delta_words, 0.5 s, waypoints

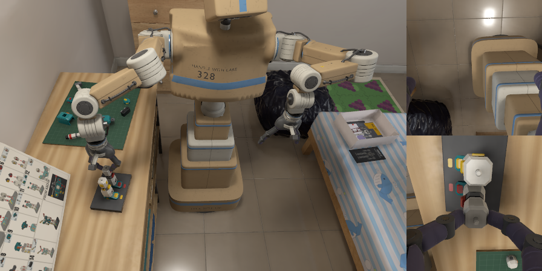R -297 852 493, -3 100 -2, -100 -3 9, 19, tips 0 -17 145, 0 19 146. L 356 817 619, 0 100 0, -100 0 -6, 126, tips 0 75 146, 0 -74 147. Base. Camera 1784, 5 79 61, 100 -7 0

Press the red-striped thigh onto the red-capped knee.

R right 1 down 7 tipaway 0 close 15t500539474i500444451 L right 1 tipaway 0 B500500500
